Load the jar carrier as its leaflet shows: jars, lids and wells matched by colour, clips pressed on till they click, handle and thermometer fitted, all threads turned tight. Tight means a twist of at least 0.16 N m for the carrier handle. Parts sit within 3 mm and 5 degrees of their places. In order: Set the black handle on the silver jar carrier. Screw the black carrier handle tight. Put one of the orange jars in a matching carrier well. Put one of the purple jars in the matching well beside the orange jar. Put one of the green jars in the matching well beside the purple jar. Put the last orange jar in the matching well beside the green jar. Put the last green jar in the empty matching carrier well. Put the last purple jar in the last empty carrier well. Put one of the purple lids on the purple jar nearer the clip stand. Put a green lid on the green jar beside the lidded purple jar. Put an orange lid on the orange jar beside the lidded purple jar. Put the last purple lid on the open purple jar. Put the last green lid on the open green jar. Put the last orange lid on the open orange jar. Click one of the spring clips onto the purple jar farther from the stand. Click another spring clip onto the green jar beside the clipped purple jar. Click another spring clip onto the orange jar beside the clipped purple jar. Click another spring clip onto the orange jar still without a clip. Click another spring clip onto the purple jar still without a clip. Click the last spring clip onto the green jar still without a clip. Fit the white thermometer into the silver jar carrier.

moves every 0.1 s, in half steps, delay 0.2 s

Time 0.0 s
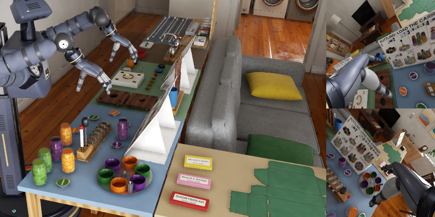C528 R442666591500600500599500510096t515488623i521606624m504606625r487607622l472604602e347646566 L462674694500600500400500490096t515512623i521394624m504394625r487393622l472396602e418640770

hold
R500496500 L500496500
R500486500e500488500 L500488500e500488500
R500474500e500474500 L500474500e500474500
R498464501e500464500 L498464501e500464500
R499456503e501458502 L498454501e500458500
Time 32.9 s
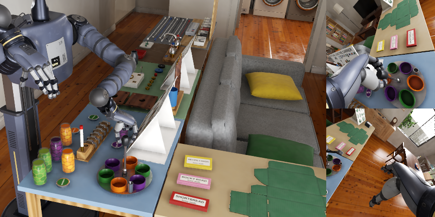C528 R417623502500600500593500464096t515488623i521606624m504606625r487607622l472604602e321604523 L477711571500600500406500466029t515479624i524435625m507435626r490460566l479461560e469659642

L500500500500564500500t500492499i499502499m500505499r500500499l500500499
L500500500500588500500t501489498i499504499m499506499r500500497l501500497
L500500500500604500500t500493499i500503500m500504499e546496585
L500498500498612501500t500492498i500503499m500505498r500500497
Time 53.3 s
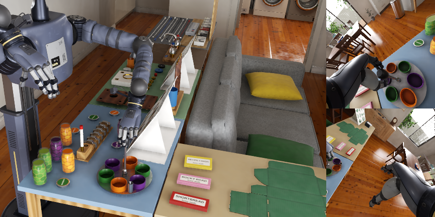C528 R417623502500600500593500464096t515488623i521606624m504606625r487607622l472604602e321604523 L476711571501600500520500598038t516479625i523427626m507427626r490459563l478460557e486646671

L500500500500420500500t499500500e491562504
L502498499499410498500l501500501
L501500497499402498500
L501500497500398500500
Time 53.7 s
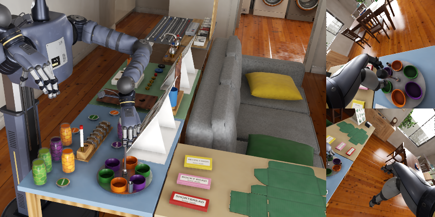C528 R417623502500600500593500464096t515488623i521606624m504606625r487607622l472604602e321604523 L476711571499600500465499594037t515479625i523427626m507427626r490459565l478461559e486651673

L500500500502394499500r500501501e468524424
L501500502502398499500
L498500501502434499500
L498502501502474499500
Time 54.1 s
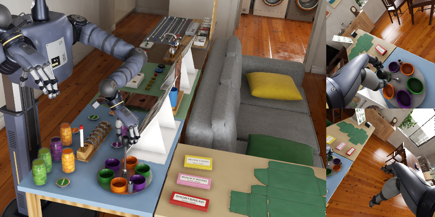C528 R417623502500600500593500464096t515488623i521606624m504606625r487607622l472604602e321604523 L476711571499600499410500544038t515479625i523427626m507427626r490460566l479461559e481658662

hold
L501500504
hold
hold
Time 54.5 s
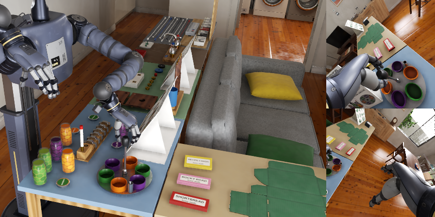C528 R417623502500600500593500464096t515488623i521606624m504606625r487607622l472604602e321604523 L476711571500600499403500525038t515479625i523427626m507427626r490460566l479461559e477660655

L500500500502460499500t500494500i500506500m500506500e482500466
L500500500500422500500
L496500500500424500500t500499500i500506500m500506500e462498437
L498500501502440499500i500506499m500506499e472486451
